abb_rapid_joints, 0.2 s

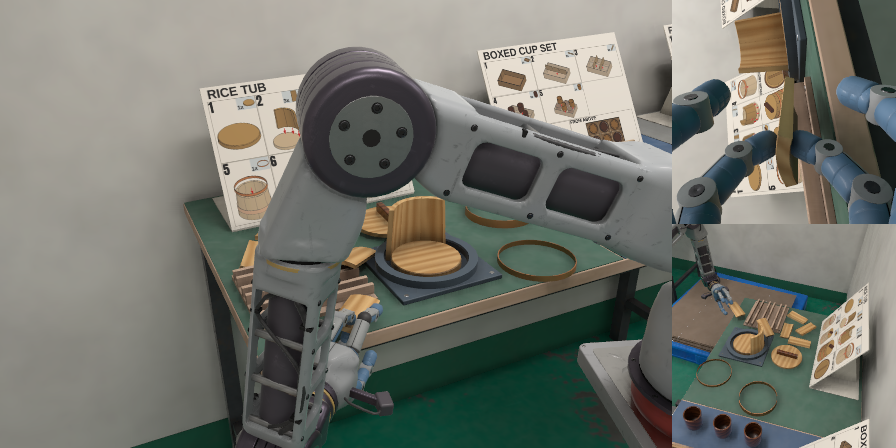R joints -4 61 109 -61 92 -2, 685 -190 35, -42 -91 -4, 12 -1 -99, 62, tips 18 -39 147, 18 39 146, -18 9 146, -18 -11 147. Torso joints 360. Camera 723 543 562, -1 -90 -44, -100 4 -5
MoveAbsJ [-4.4,61.2,109.2,-60.8,92.3,-1.9], vmax, fine, tool0;
g_MoveTo 62.1;
Set_thumb [18.4,-38.9,146.8];
Set_index [18.4,39.2,146.5];
Set_middle [-18.4,9.3,145.9];
Set_ring [-18.4,-10.7,146.6];
Set_torso [360.2];

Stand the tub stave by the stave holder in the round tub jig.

MoveAbsJ [0.3,50.0,115.6,-58.0,84.6,-1.3], vmax, fine, tool0;
g_MoveTo 61.7;
Set_thumb [18.4,-39.4,146.9];
Set_index [18.4,39.1,146.7];
Set_middle [-18.4,-5.6,139.0];
Set_ring [-18.4,2.7,140.6];
